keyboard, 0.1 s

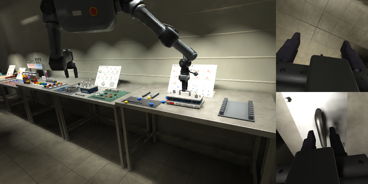R 344 377 1172, 0 100 -1, 55 0 83, 34. L -634 245 1402, 0 100 0, 94 0 -33, 94. Base. Camera 505, -2 30 95, 100 8 0

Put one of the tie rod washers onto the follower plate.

R> a6 r9 w5 i1 e2
